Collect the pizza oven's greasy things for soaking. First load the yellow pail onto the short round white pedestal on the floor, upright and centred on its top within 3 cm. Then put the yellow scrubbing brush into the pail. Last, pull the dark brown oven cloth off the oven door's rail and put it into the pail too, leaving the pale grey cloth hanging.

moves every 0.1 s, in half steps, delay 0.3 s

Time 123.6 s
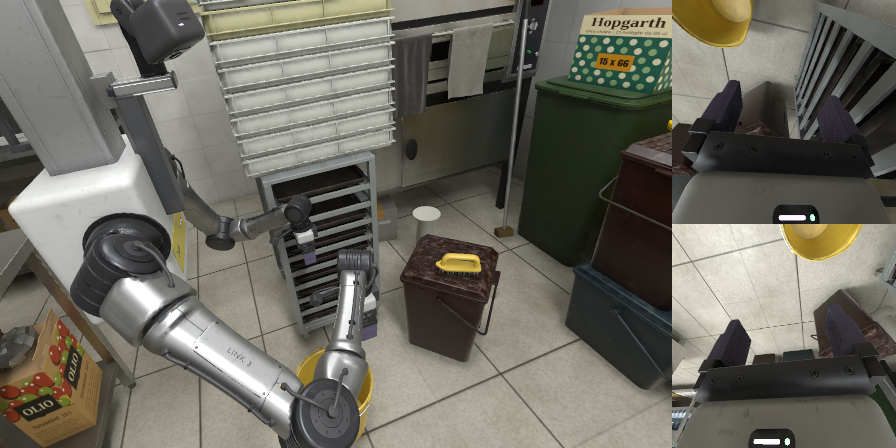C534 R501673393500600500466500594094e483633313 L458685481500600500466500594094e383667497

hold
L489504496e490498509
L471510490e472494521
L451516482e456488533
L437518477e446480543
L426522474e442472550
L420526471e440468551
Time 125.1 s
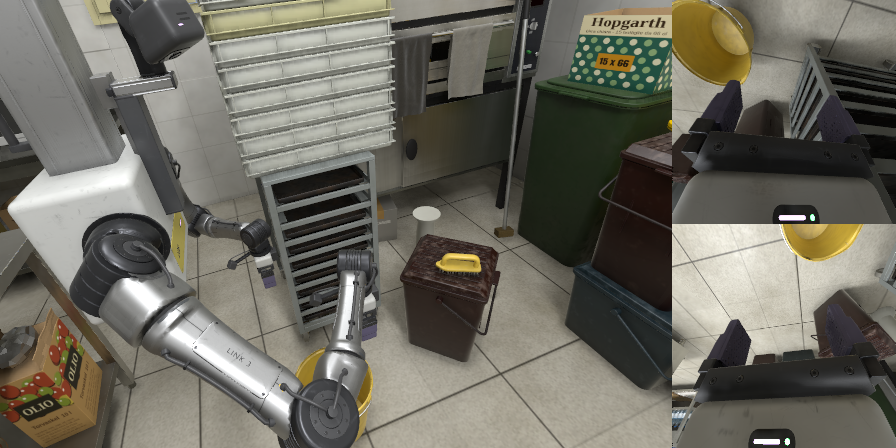C534 R501673393500600500466500594094e483633313 L424696468500600500466500594094e355659510

hold
hold
hold
hold
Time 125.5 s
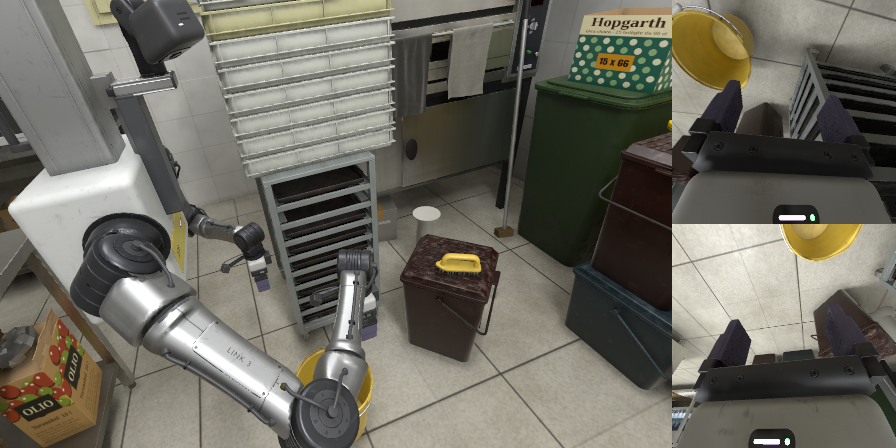C534 R501673393500600500466500594094e483633313 L419698466500600500466500594094e350658509

hold
R500508500e500508500 L500506500e500508502
R500518500e500520500 L500518500e500518502
R500530500e500532500 L500530500e500532500
R500540500e500538500 L500540500e500540500
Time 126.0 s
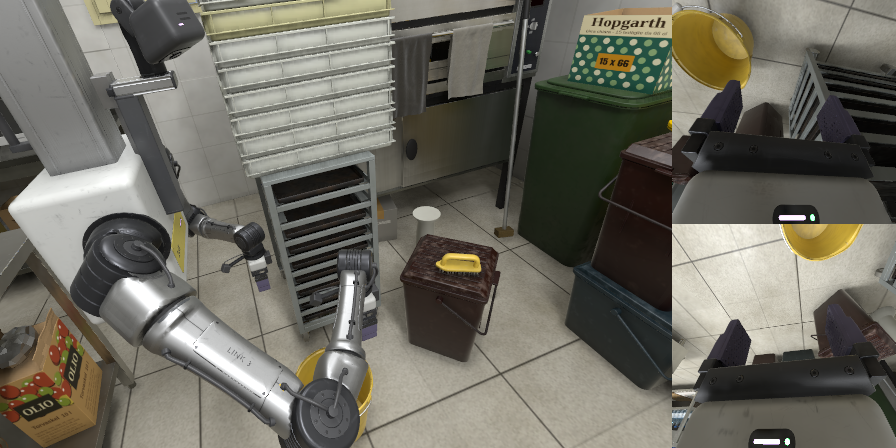C534 R501673393500600500466500594094e483633313 L419698466500600500466500594094e350658509

R500550500e498544500 L500550500e500542498
R500552500e498544500 L500552500e498540498
R500546500e498542500 L500546500e498540498
R500538500e500540500 L500538500e500540500
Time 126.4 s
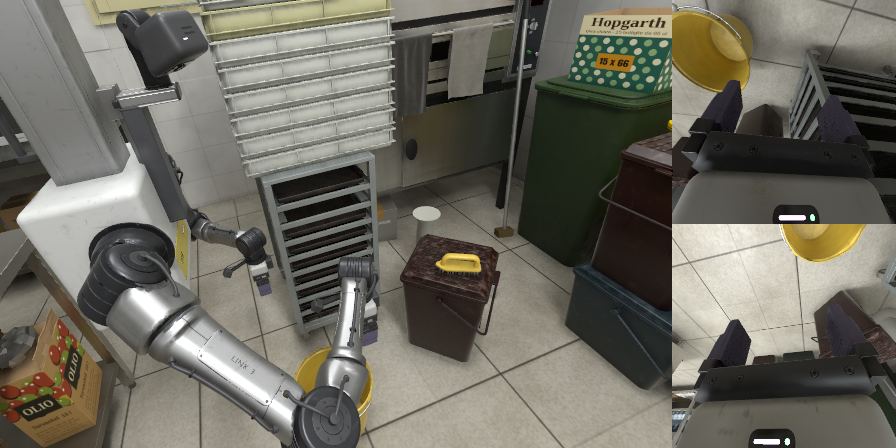C534 R501679393500600500466500594094e483639313 L419704466500600500466500594094e350664509

R500536500e500540500 L500538500e500540502
R500540500e500540500 L500540500e500540500
R500538500e500538500 L500538500e500540500
R500538498e500538500 L500538500e500540500
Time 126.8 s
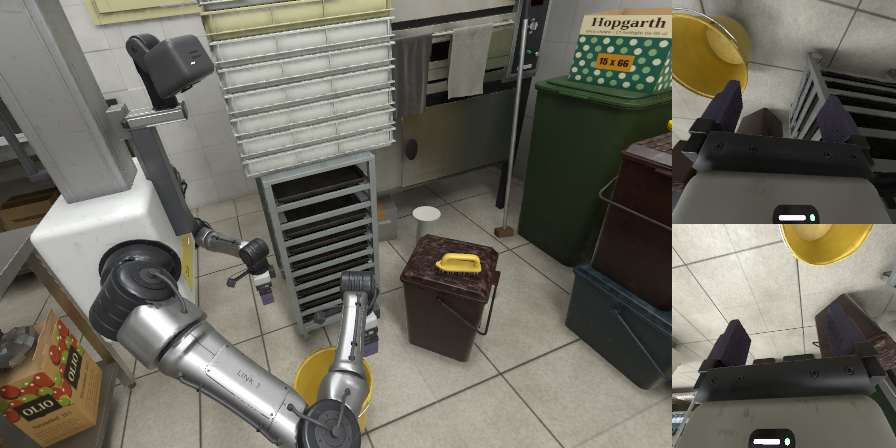C534 R501690393500600500466500594094e483648314 L419715466500600500466500594094e350673509

R500540500e500540500 L500540500e500540500
R500540500e500540500 L500540500e500540500
R498540500e500540500 L500540500e500540500
R500540500e500540500 L500540500e500540500
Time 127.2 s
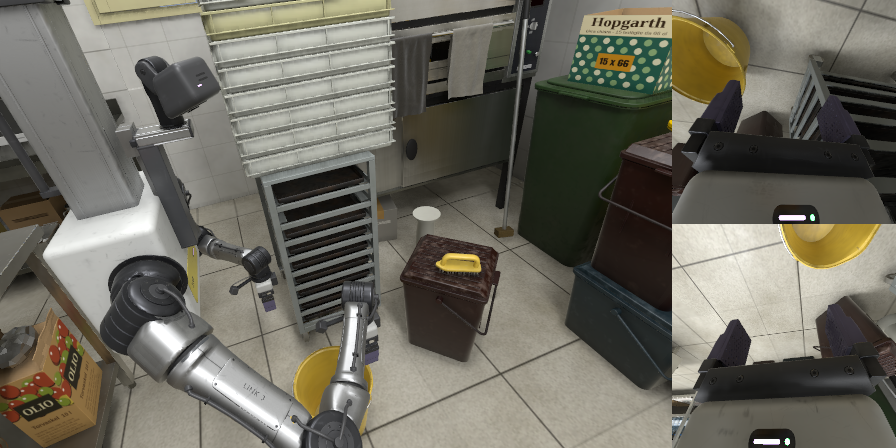C534 R501698393500600500466500594094e483657313 L419723466500600500466500594094e350682509

R500540500e500540500 L500540500e500540500
R500538500e500540500 L500538500e500540500
R500534500e502538500 L500534500e500540502
R500526500e504534499 L500526500e503538503
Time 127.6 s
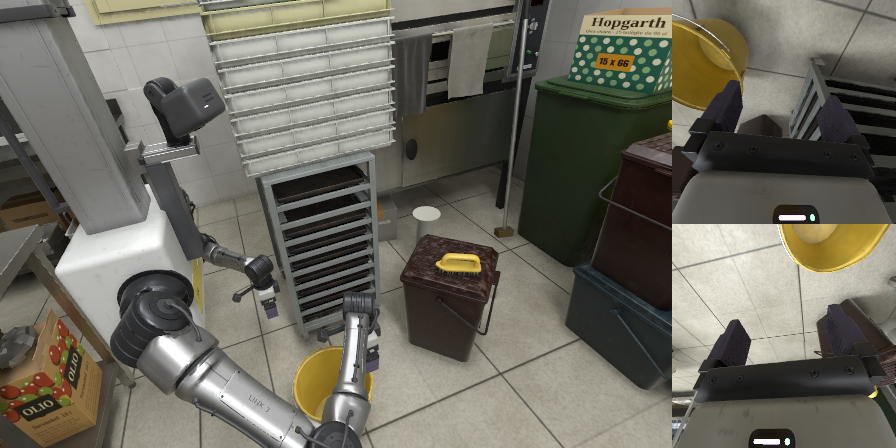C534 R501706393500600500466500594094e483666313 L419731466500600500466500594094e350691509

R500514500e502522500 L500514500e502524502
hold
hold
hold
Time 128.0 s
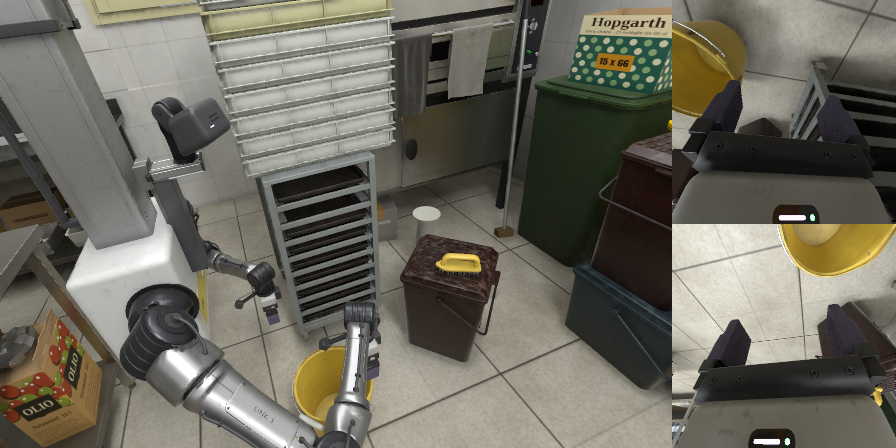C534 R501714393500600500466500594094e483674313 L419739466500600500466500594094e350699509

hold
R500502500
R501508504500496500461
R504518509502488502500
R507528515504482501500
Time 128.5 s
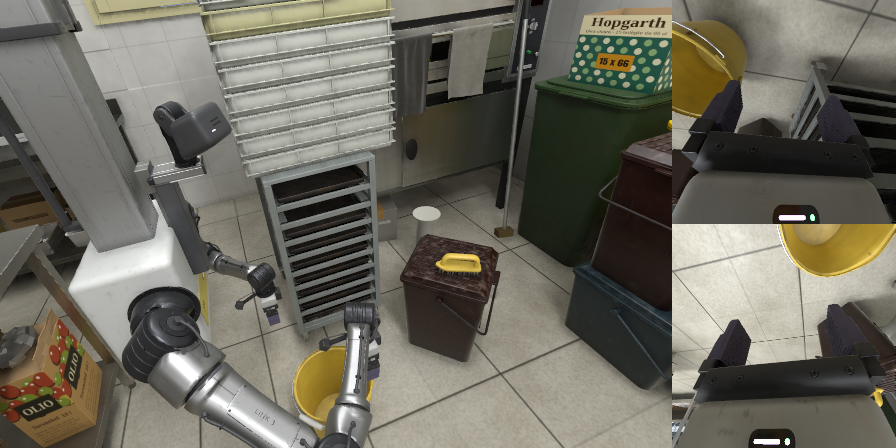C534 R501715393500600500466500594094e483675313 L419740466500600500466500594094e350700509

R509538521505476503500
R510544524507470503500
R510548526507468503500
R510550526507468505500
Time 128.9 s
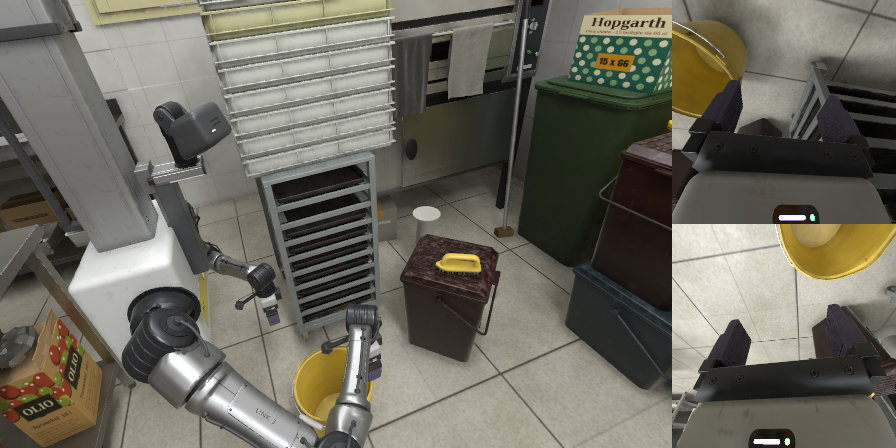C534 R502719395499600501459498591090e483676315 L419740466500600500466500594094e350700509

R511550528507466505500
R510550526505466505500
R510548526505466505500
R510548526505466505500
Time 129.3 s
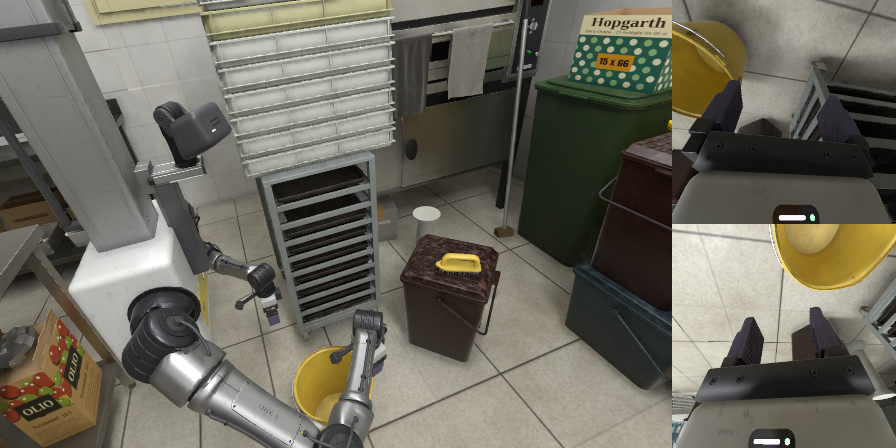C534 R504729400495600506439493579055e483679320 L419740466500600500466500594094e350700509

R510550526505466505500
R510550526505466505500
R510548524503468505500
R510548524503468505500
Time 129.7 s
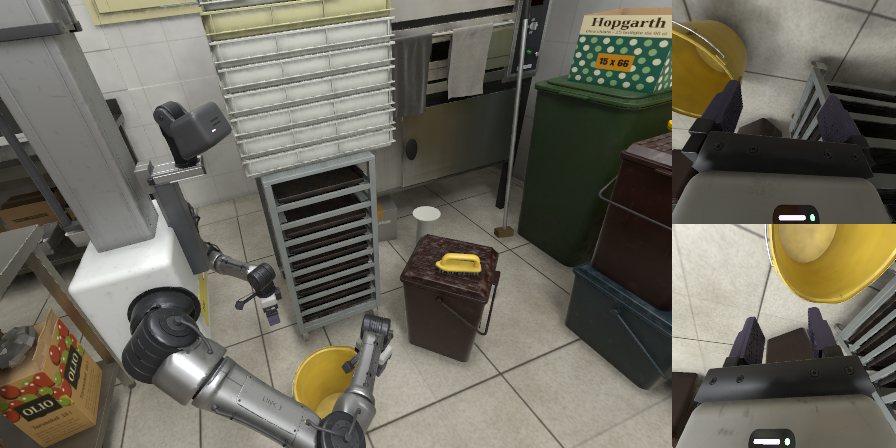C534 R506740406489599507421487559055e484682327 L419740466500600500466500594094e350700509

R510548526503466505500
R508548525501468506500
R507542523501470506500
R506536519501474506500
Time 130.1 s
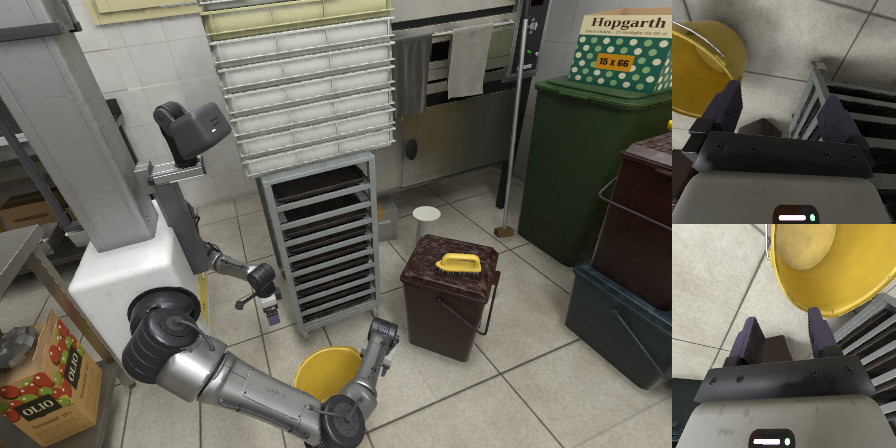C534 R509751412483598507409481537055e484684337 L419740466500600500466500594094e350700509

R505530513501480504500
R504520507500488502500
R503508503500494500500
hold
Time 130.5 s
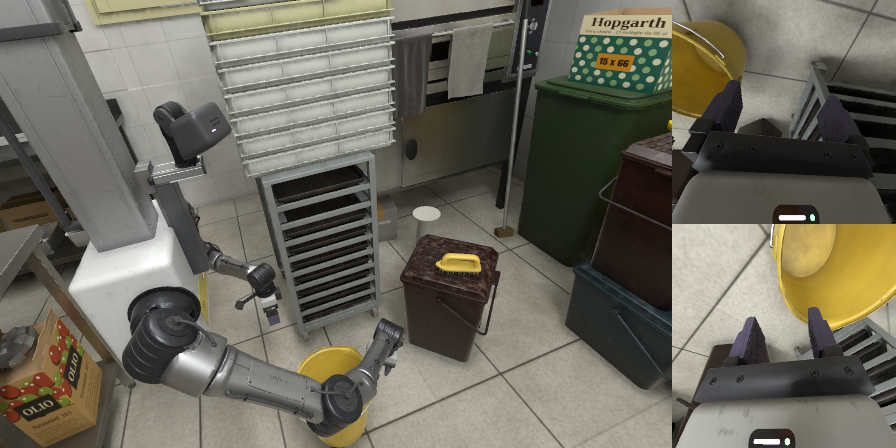C534 R510760417477597503404476515055e483686349 L419740466500600500466500594094e350700509

R500500500
hold
R496512499
R487534497
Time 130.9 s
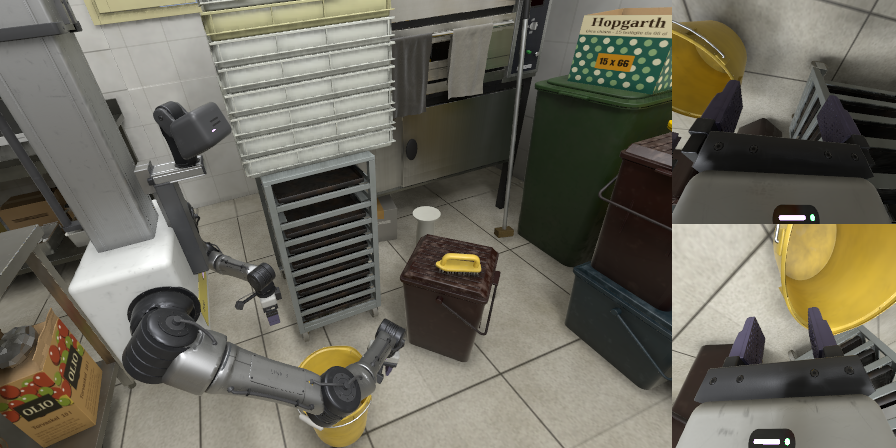C534 R511763418475597502404475509055e482686353 L419740466500600500466500594094e350700509

R478556495
R474568494500502500500
R475572498
R479568499
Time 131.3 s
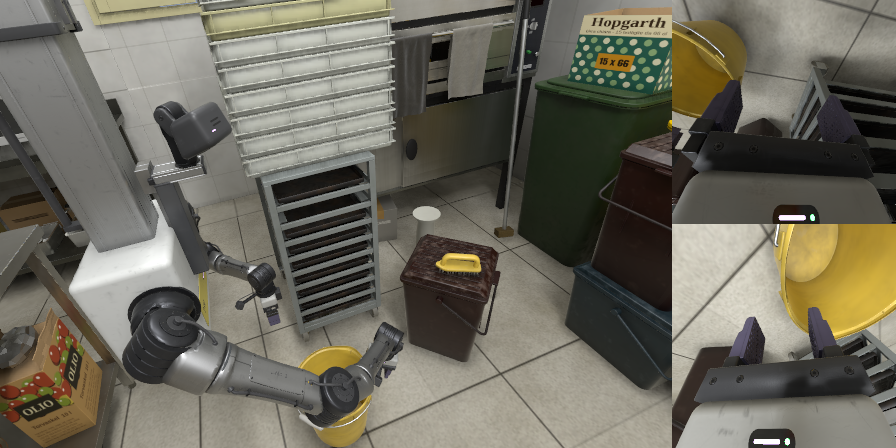C534 R510766418476597502404475509055e481688354 L419740466500600500466500594094e350700509

R484558502
R490548502
R494532499
hold
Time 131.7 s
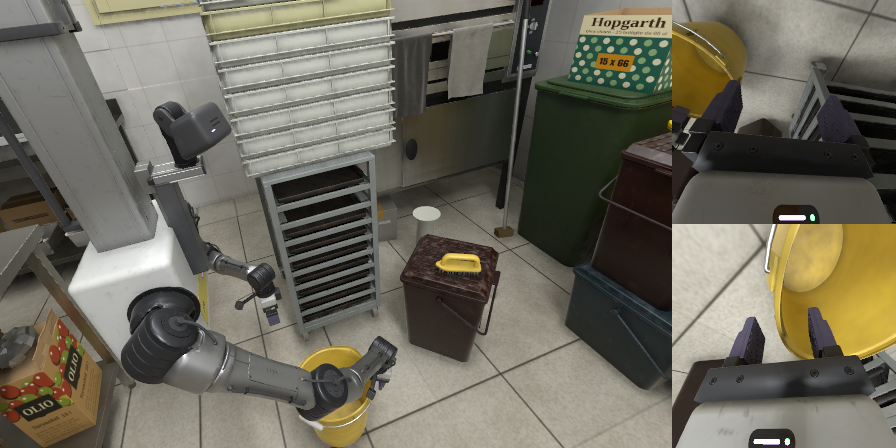C534 R504783417475597502404475510055e475693360 L419740466500600500466500594094e350700509

R500502498
hold
hold
R500500502500500500460
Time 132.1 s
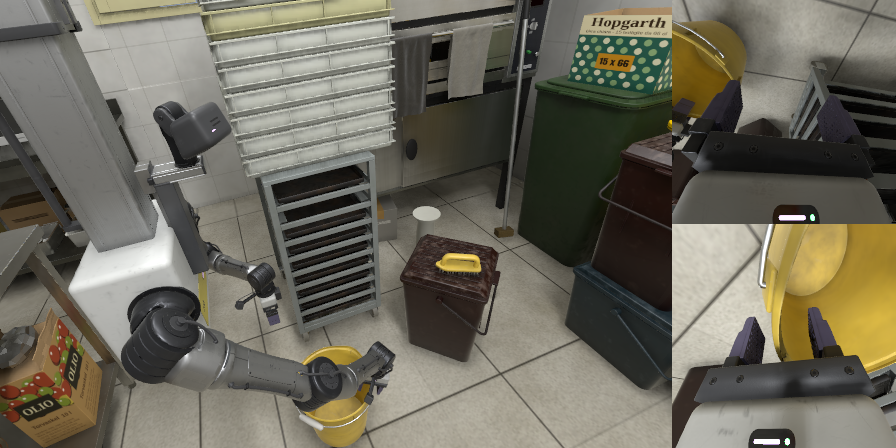C534 R503789417475597503404475510055e471695366 L419740466500600500466500594094e350700509

R500500502500500500460
R500498500500500500460
hold
R502500498500500500460
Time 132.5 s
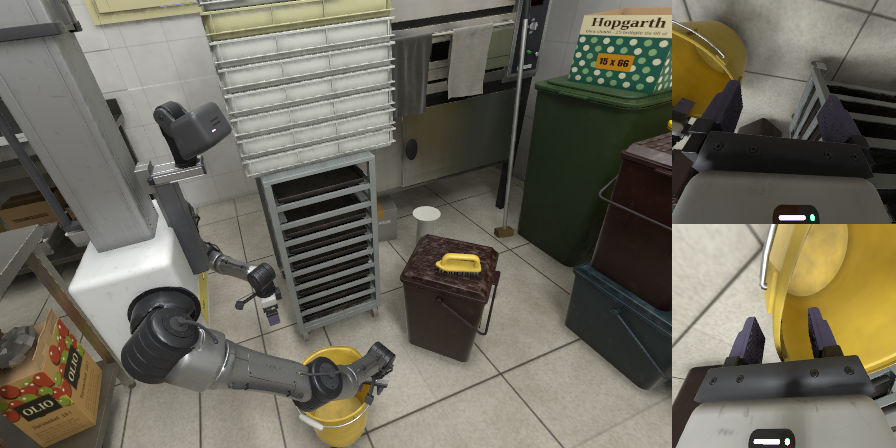C534 R503789417476597502404475510055e471695366 L419740466500600500466500594094e350700509

R500500500500500500460
R498500502500500500465
hold
hold
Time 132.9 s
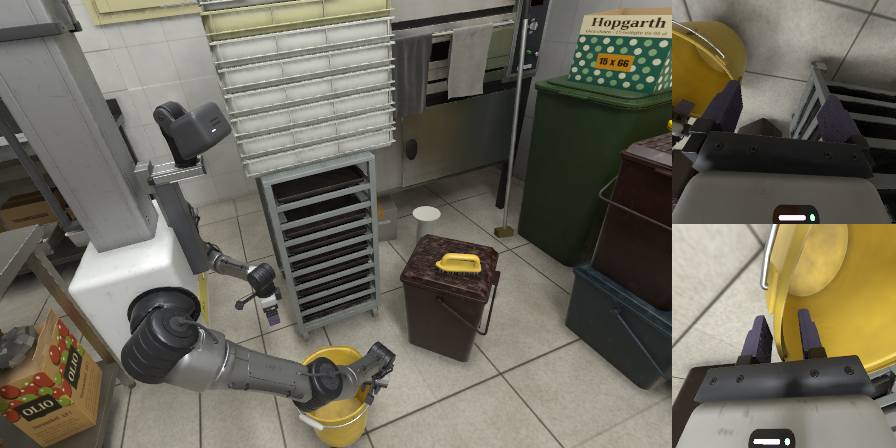C534 R503789417476597502404476510030e471695366 L419740466500600500466500594094e350700509

R500500500
R500488502 L488502503
R500464502e522490462 L469506507
R502438500500500500500e533482439 L449508510
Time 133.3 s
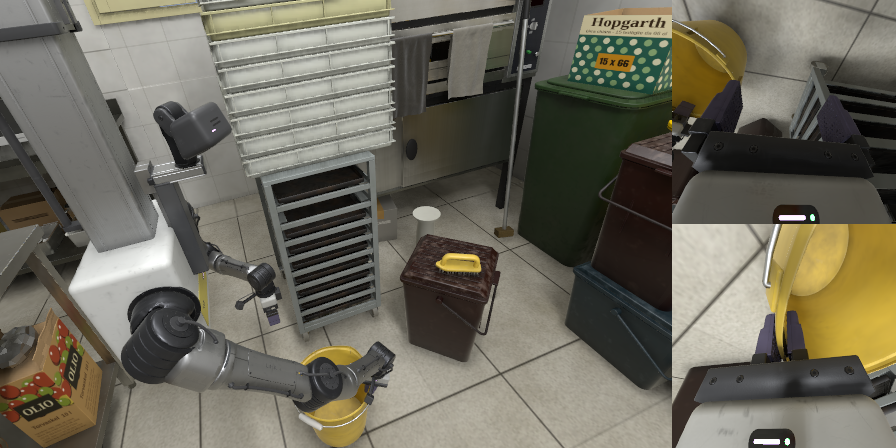C534 R503789417476597502404476510011e471695366 L419740466500600500466500594094e350700509

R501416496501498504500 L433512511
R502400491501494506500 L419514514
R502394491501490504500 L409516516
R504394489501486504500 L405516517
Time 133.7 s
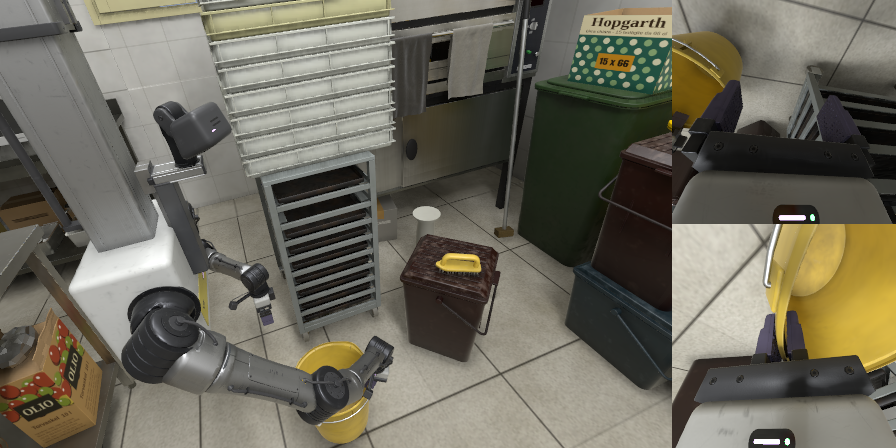C534 R503782417478597502403478510011e475693358 L413741467500600500466500594094e344697512

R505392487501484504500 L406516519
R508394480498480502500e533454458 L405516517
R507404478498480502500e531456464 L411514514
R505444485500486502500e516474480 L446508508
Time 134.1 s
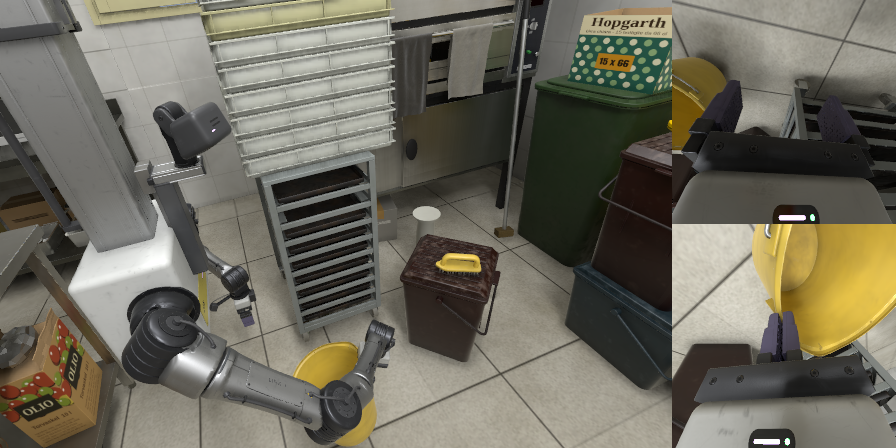C534 R503757414476597501403476501000e482686345 L391745471500600500466500594094e329683518

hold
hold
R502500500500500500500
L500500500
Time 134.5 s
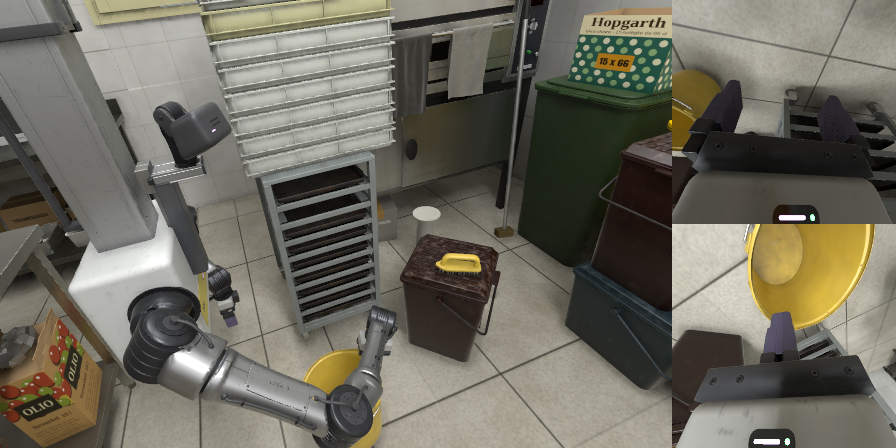C534 R504741411476597498404476490000e488678337 L376747473500600500466500594094e321668524

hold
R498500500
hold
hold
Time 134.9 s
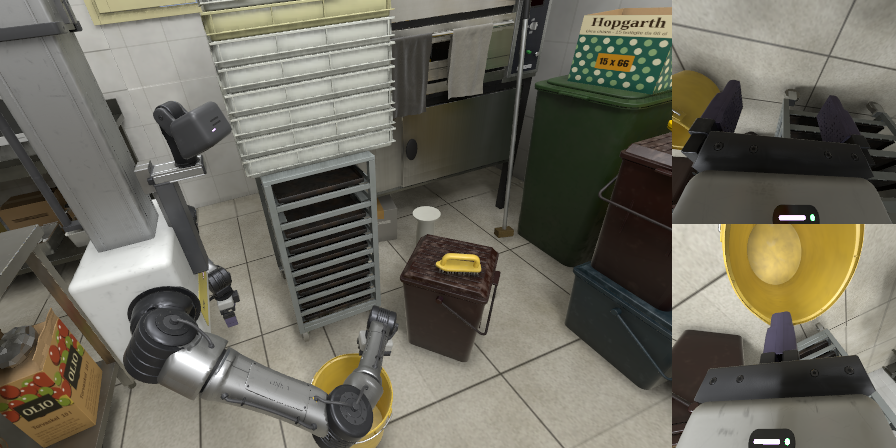C534 R505741411476597498404476490000e488678337 L376747473500600500466500594094e321668523

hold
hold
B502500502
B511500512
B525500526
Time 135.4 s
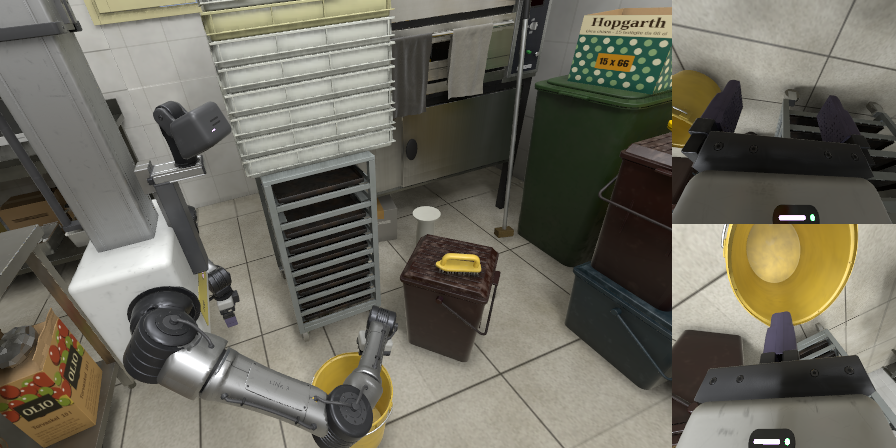C534 R504741411476597498404476490000e488678337 L376747473500600500466500594094e321668523

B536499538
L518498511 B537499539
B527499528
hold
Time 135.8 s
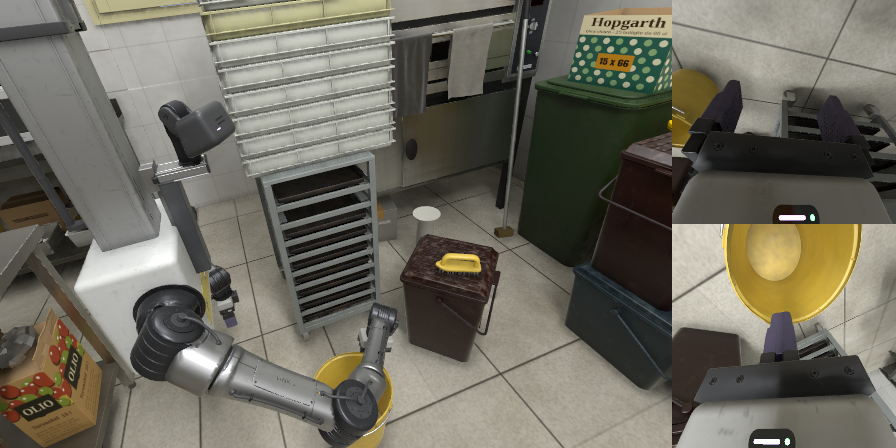C534 R506742416475597497404475487000e495678343 L376748473500600500462500593094e321668523

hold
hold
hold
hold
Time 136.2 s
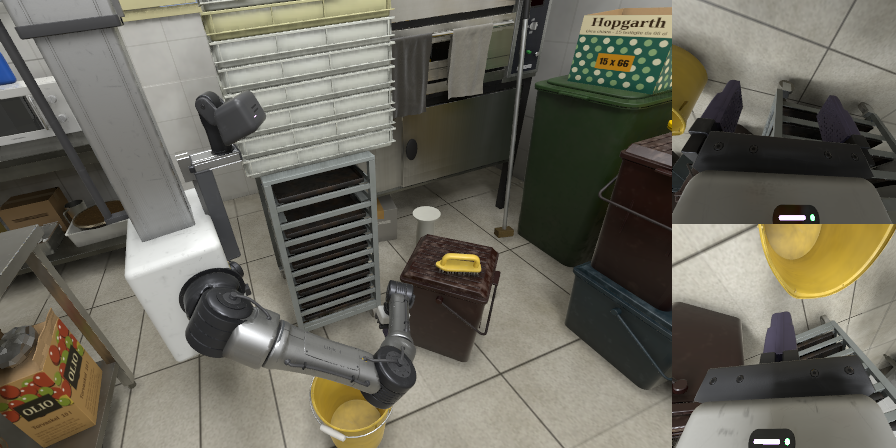C534 R521740434477597495405476478000e511678356 L386747480501600500455500589094e322668521

hold
hold
hold
hold
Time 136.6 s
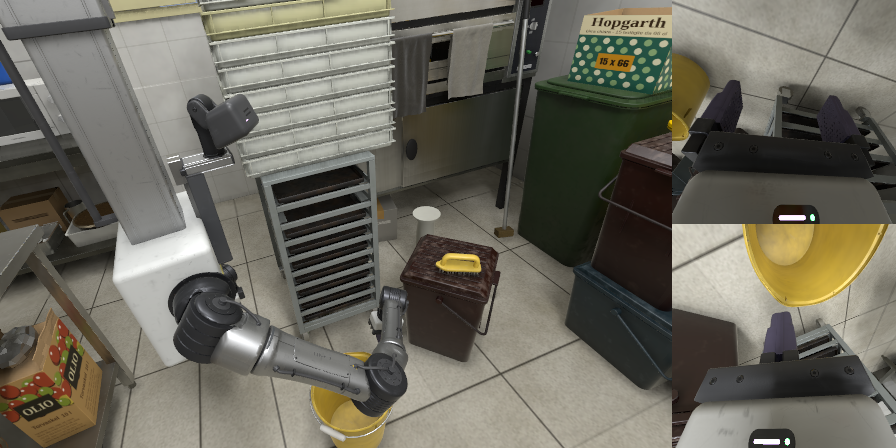C534 R516741430476597495405475479000e509678355 L381747477500600500455500589094e321668521

hold
R507518493500504500540
R512538481500506500540
R511556467500510500540
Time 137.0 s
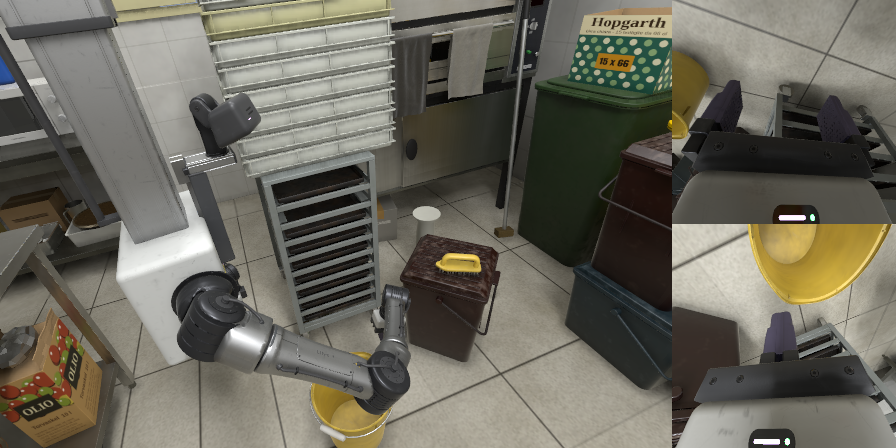C534 R517741430476597495405475479000e510678355 L382747477500600500455500589094e322668521

R508568457500512500540
R507578451500514500540
R511582453500514500540
R512580459500512500534
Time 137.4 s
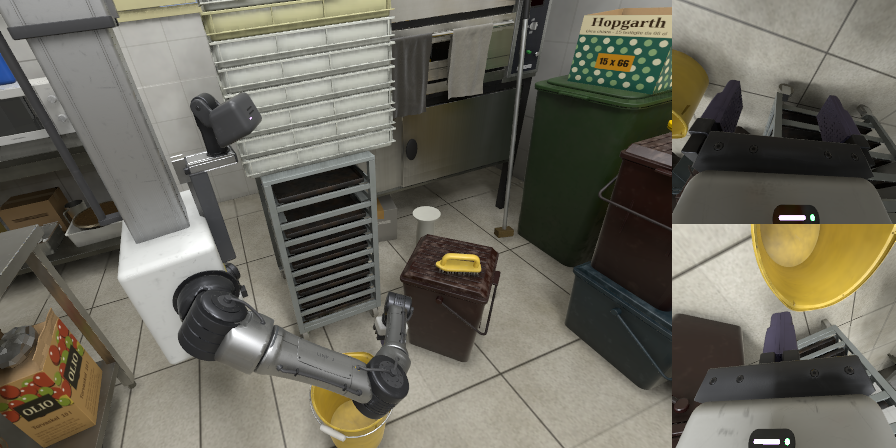C534 R518746428476597496405475482000e508681353 L383747478500600500455500589094e322668521

R508576465500510498500
R499572476500508498500
R492566485
R487562493500502500500
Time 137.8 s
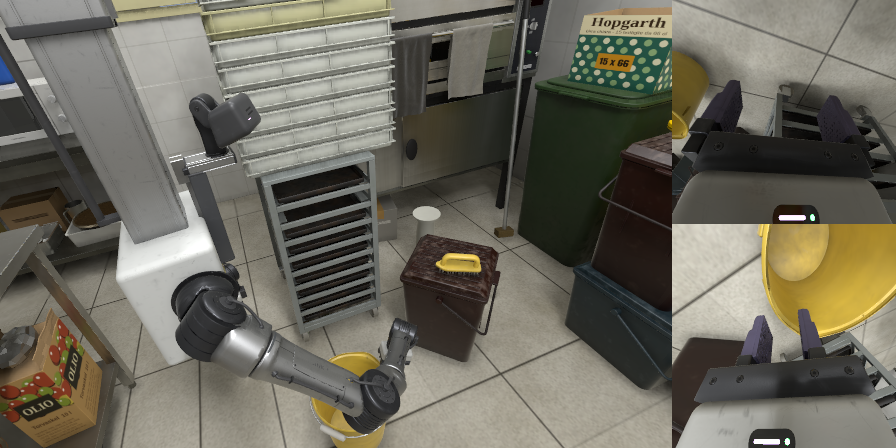C534 R521766417475597498404475493039e503687350 L382747477500600500455500589094e322668521

R486558499
R488548501
R492536501
R496520498
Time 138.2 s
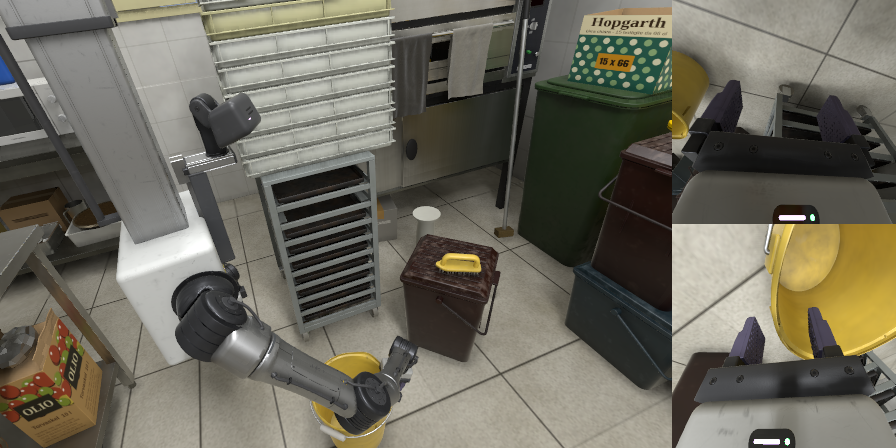C534 R520781413475597499403475496055e498692353 L382747477500600500455500589094e322668521

hold
R500500500
hold
R500500502500500500460
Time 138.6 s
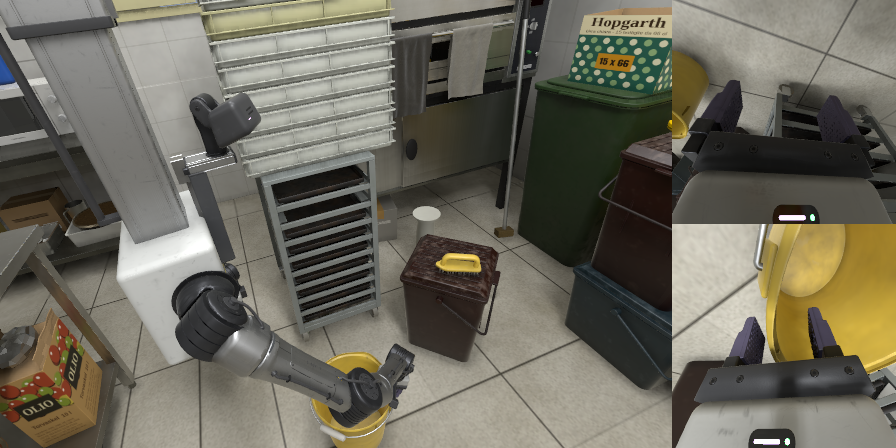C534 R517789413475597499403475497055e494695357 L382747478500600500455500589094e322668521

R500500500500500500460
R500498500500500500460
hold
R502500500500500500460
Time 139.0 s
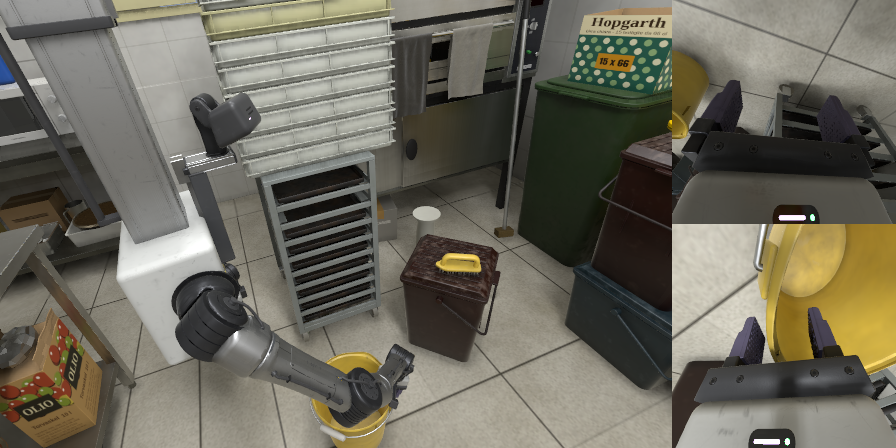C534 R517789413475597499403475497055e494695358 L383747477500600500455500589094e322668521

R500500500500500500462
hold
hold
hold
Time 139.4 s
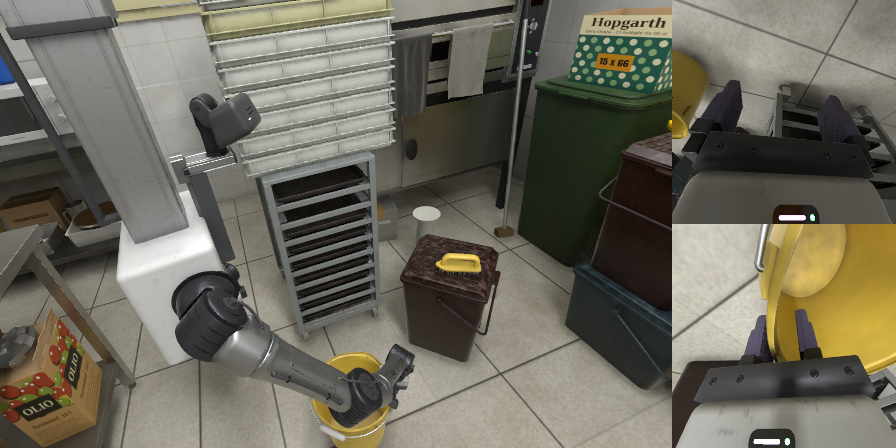C534 R518789413475597499403475497025e494695357 L383747477500600500455500589094e322668521

hold
R500496500 L496500500
R500476500e514488484 L482504500
R500452500e523478467 L464508500
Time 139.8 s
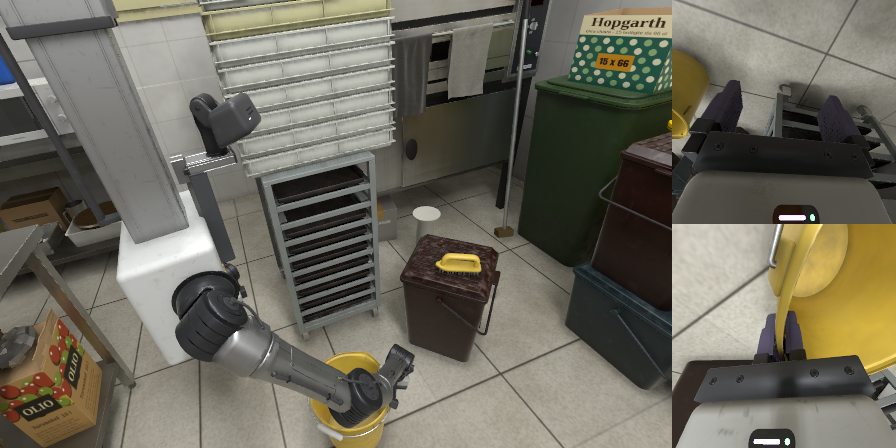C534 R518789413476597499403476496008e494695357 L383747477500600500455500589094e322668521

R502428500 L447512497
R502410498498496504500 L439512498
R504398498500492504500 L441512498
R504396498500488504500 L448510499
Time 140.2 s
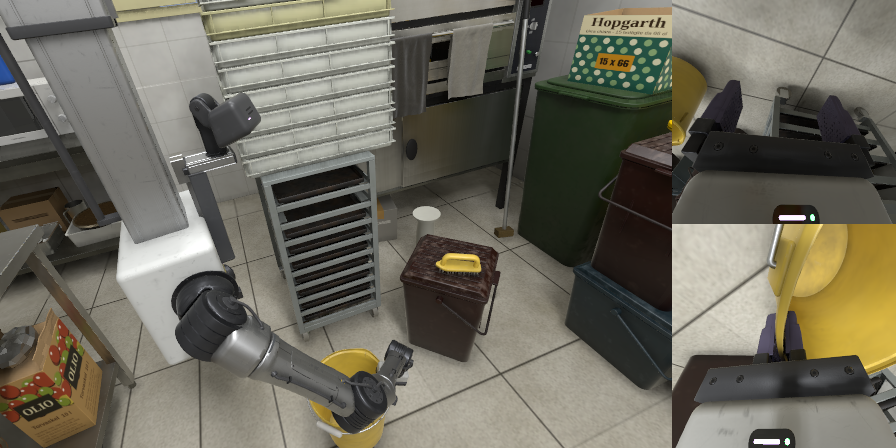C534 R517782413477597499403477497008e497693353 L377748477500600500455500589094e320665522

R506396497500486504500 L458508498
R506394495500484504500 L470506499
R507394493500480504500e532452475 L484504500
R509394493500478504500e530450481 L496502500
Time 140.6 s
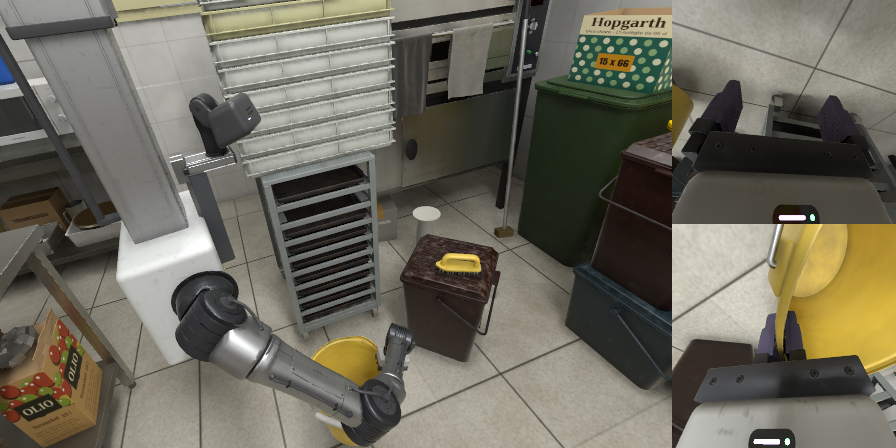C534 R518761412477597497403477489008e503685343 L364751477500600500455500589094e317658523

R509394493498476504500e527452485
R509394493500474504500e525452487
R509396491500472504500e525452487
R509396491498472502500
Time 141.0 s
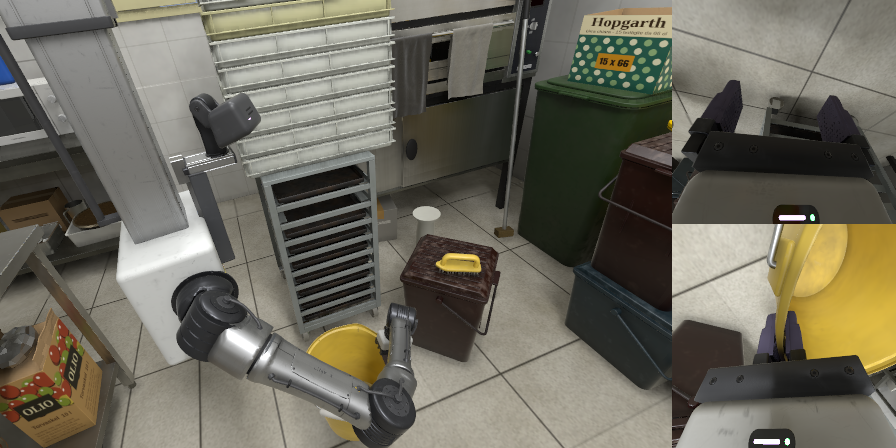C534 R520738410478597493406477474008e509675337 L361752477500600500455500589094e316655523

R511396491498472502500
R511394493500470504500
R513396491500470502500
R513396489498468502500e526424497
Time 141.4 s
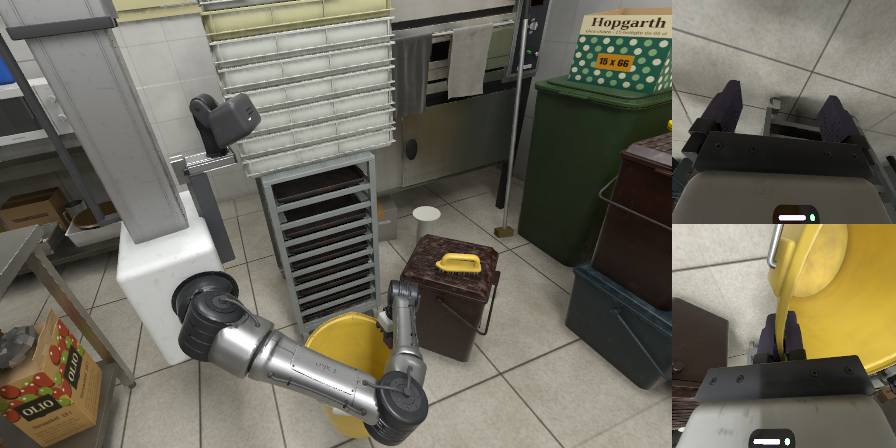C534 R521716408480597488414476455008e514665334 L361752477500600500455500589094e316656523

R511396489498468502500e528404497
R513394489498468502500e522404498
R513396491498466502500e518398502
R513396491498466502500e512394499
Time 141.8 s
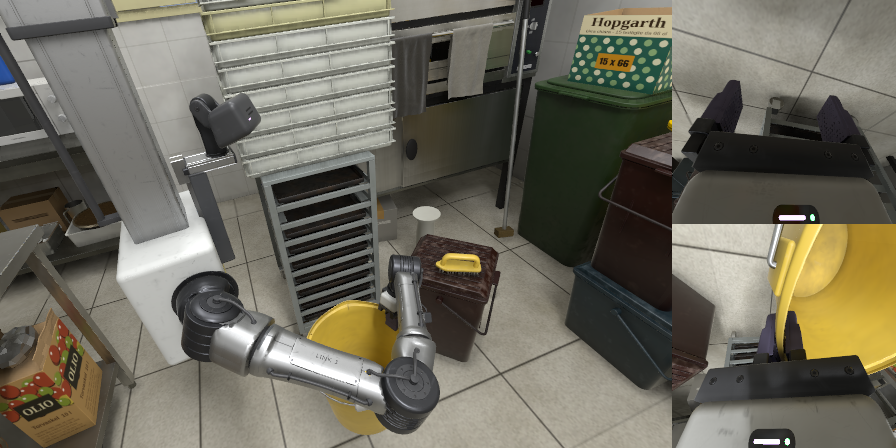C534 R524693406483597484428476435008e519652333 L361752477500600500455500589094e316656523

R513394489498468500500e504392500 Le500500496
R513394489496468500500e498388498
R511398489496468500500e494406505
R511396491498468500500e488410501
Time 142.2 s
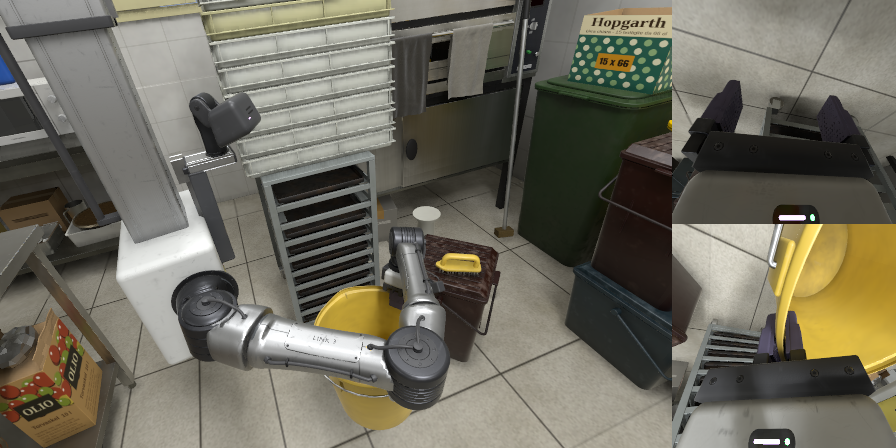C534 R526673404487597481445476420008e523630332 L361752477500600500455500589094e316655523

R511406491498470500500e484412502
R511420491496474500500e482424502
R509434493496480500500e482434504
R506450495496486500500e484448504
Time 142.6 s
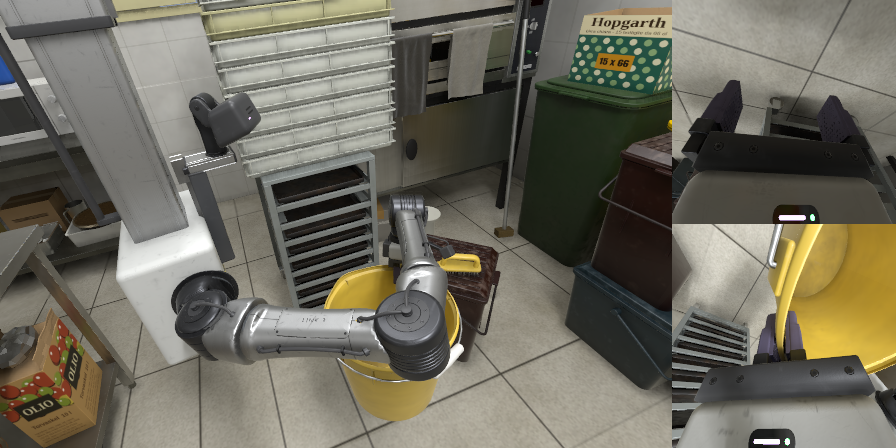C534 R529648402493597478470477408008e521609331 L361752477500600500455500589094e316655523

R504472498e490470505
R502490500e496488504
R500498500494500501500
hold
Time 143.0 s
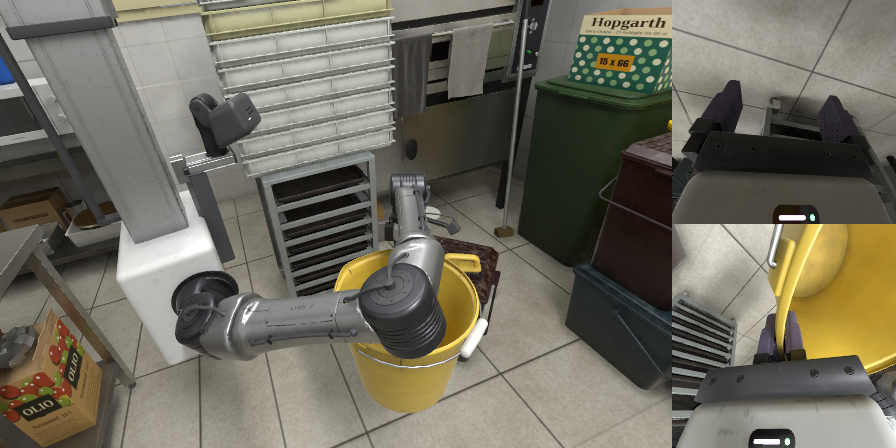C534 R530636401496597477483476404008e518595331 L361752477500600500455500589094e316655523

hold
E499498
E489481
E473454
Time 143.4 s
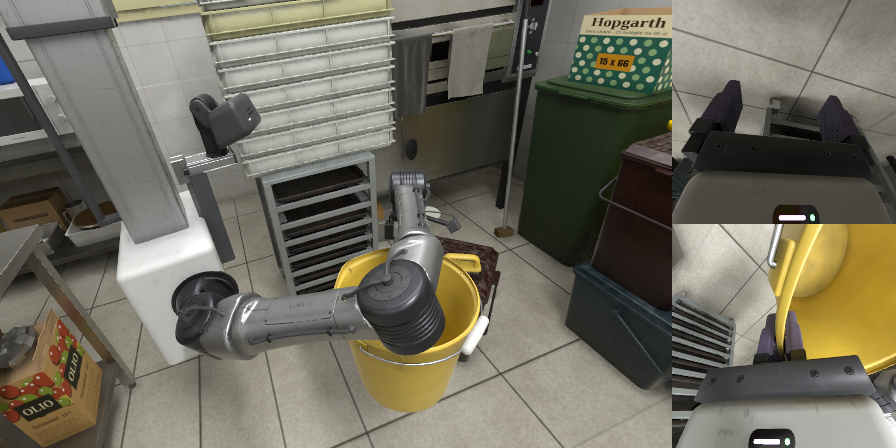C534 R530636401496597476483475405008e517593332 L361752477500600500455500589094e316656523

E457428
E451418
L502500500 E458430
hold
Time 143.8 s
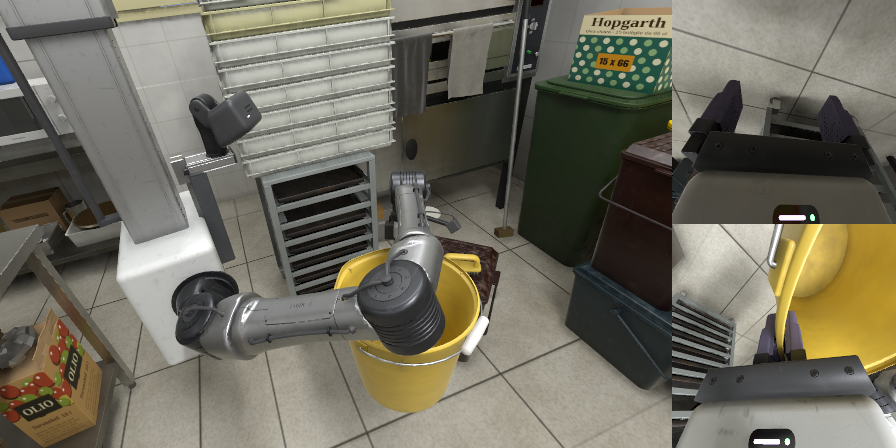C534 R530636401496597476483475405008e517593332 L361752477500600500455500589094e316656523

hold
hold
hold
hold
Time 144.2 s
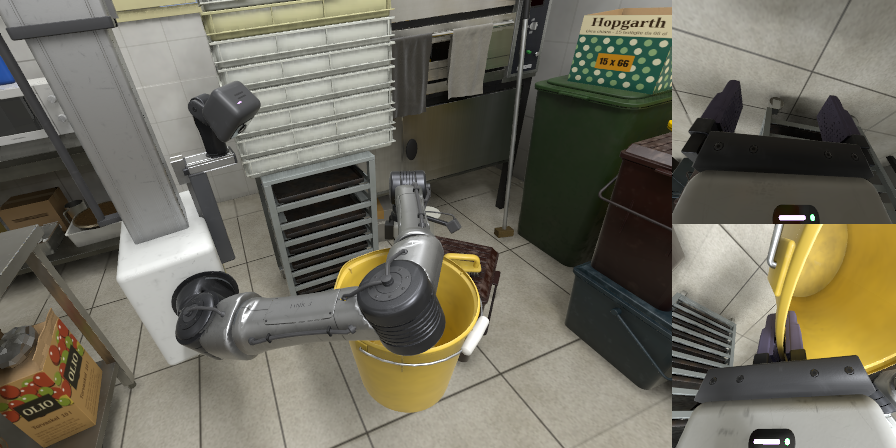C534 R530636401496597476483475405008e517593332 L362752477500600500455500589094e316656523

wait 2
B501500501
B504499505
B510498513
B516498521
B522497528
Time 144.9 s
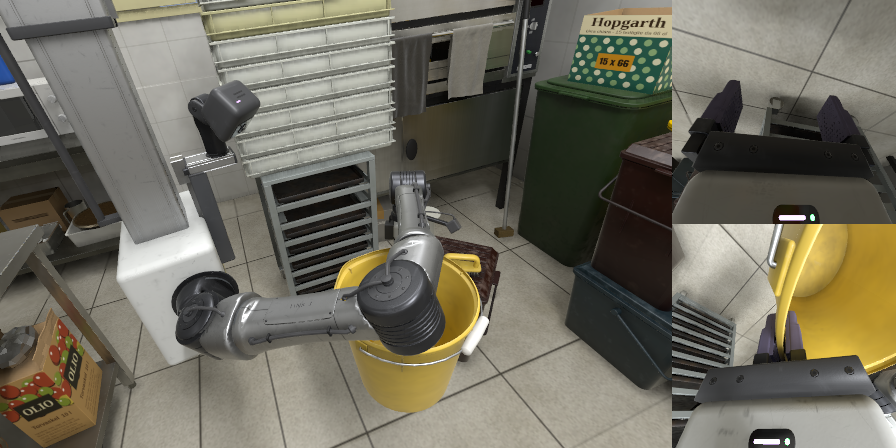C534 R531636401496597476483475405008e517593332 L361752477500600500455500589094e316656523

B528496535
B534494542
B539492548
B544489554
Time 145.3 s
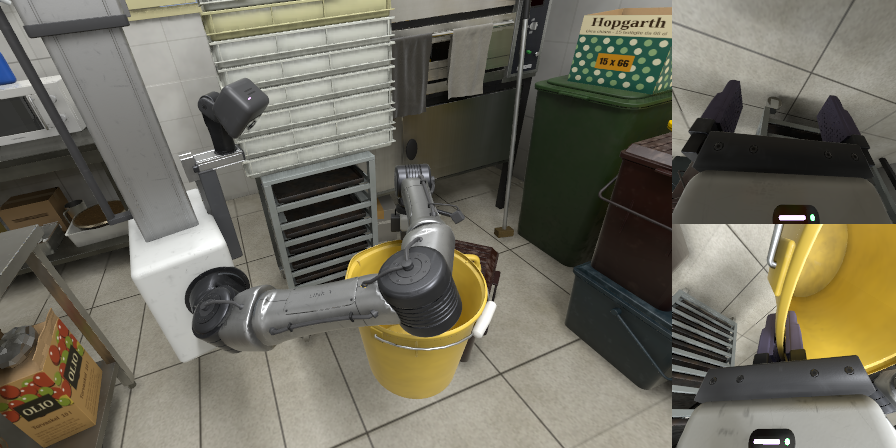C534 R536636410497597476489475404008e527593341 L363752476500600500450500587094e316656520

B549486559
B553483564
B556478568
B559474571
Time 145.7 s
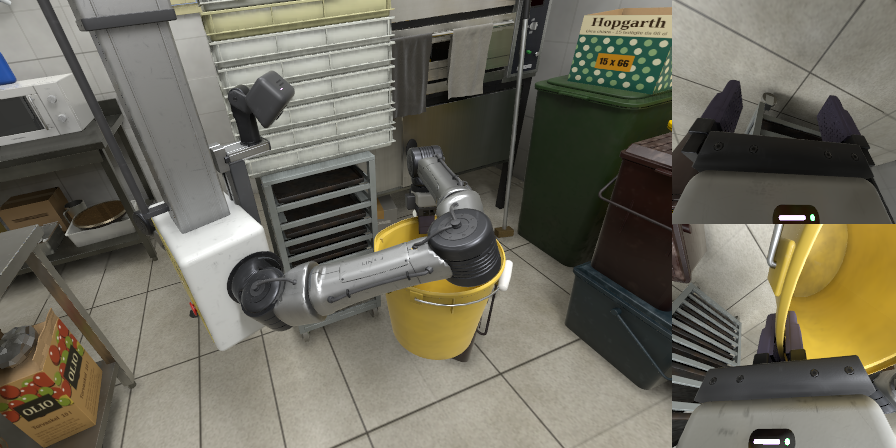C534 R550636435501597475503475403008e552593365 L369752476500600500438500578094e316656512

B560470574
B560465576
B559460577
B558457577
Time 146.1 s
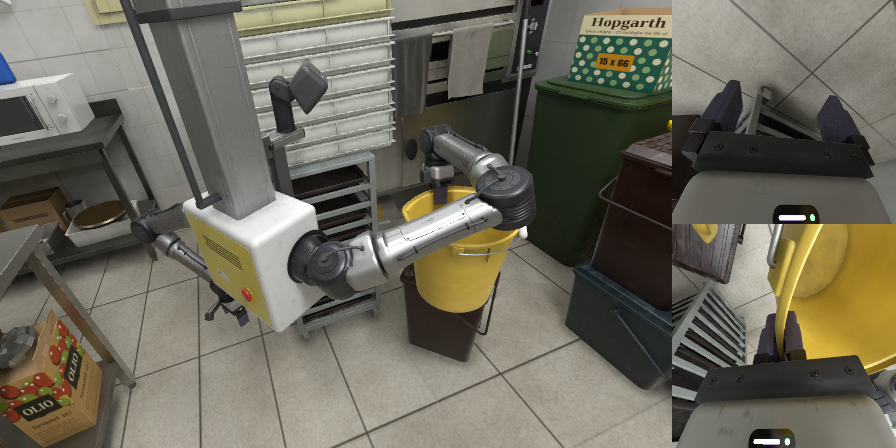C534 R567636471506597476523475406008e583593402 L382752474500600500423500564094e322656498

R502496499496500499500 B555454577
B550451576
B546451574
B541451572
